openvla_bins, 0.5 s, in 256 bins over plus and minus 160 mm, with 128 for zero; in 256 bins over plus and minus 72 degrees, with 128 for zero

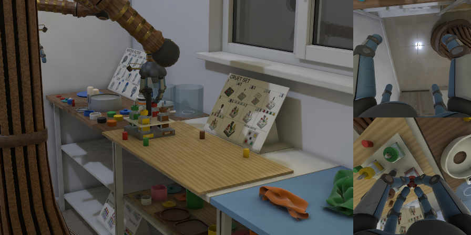R -108 -86 2471, 1 97 25, 76 -17 63, 25, tips 0 -22 178, 22 0 179, 0 22 179, -22 0 179. L -771 -300 2699, 0 97 25, 94 9 -32, 195, tips 0 110 179, 110 0 179, 0 -110 179, -110 0 179. Base. Camera 698, 0 -97 -25

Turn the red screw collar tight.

128 134 129 128 162 137 32 128 128 128 128 128 128 128 128 128 128 128 128 128 128 128 128 128 128 255 128 128 128 128 128 128 128 128 128 128 128 128 128 128 128
